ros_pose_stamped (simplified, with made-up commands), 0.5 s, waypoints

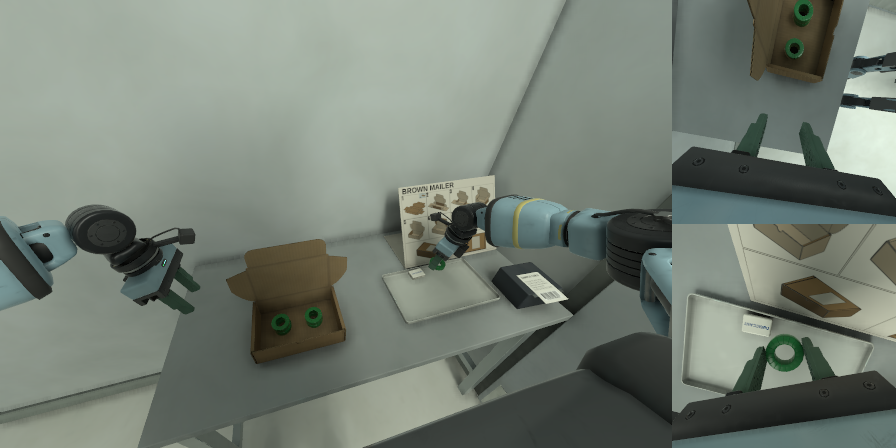R 549 -479 73, 16 8 -98, 48 -88 1, 49. L 494 212 205, 0 -26 -97, -100 1 0, 46. Base. Head -15 37. Camera 134 -23 627, 77 -20 -61, -25 -97 0
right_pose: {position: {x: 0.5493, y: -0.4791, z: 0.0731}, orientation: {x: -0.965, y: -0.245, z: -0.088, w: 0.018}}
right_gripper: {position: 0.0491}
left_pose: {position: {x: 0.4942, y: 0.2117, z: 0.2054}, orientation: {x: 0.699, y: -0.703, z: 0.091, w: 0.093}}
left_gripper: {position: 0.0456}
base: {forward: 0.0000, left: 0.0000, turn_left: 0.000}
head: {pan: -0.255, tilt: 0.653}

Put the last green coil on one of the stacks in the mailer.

right_pose: {position: {x: 0.5214, y: -0.2954, z: 0.0910}, orientation: {x: -0.978, y: -0.187, z: -0.089, w: 0.015}}
right_gripper: {position: 0.0392}
left_pose: {position: {x: 0.4936, y: 0.2126, z: 0.2055}, orientation: {x: 0.699, y: -0.703, z: 0.092, w: 0.093}}
base: {forward: -0.0002, left: 0.0000, turn_left: 0.000}
head: {pan: -0.254, tilt: 0.653}
